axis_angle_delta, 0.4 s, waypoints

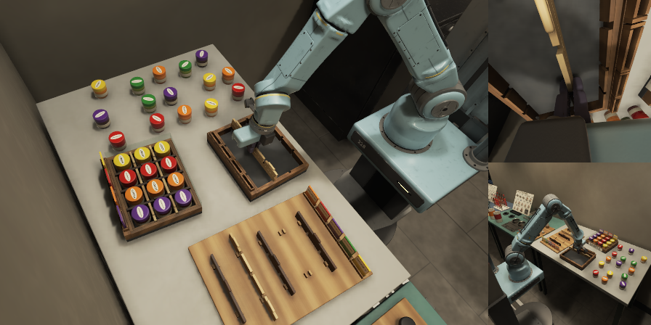R 512 -181 56, 14 0 -99, 99 0 14, 5. Base. Camera 911 247 861, -36 -41 -84, -83 54 9

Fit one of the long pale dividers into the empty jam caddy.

position: 0.2 0.0 -0.5; rotation: -0.01 1.00 0.00 7.0; gripper: 0.0
base: 0.0 0.0 0.0
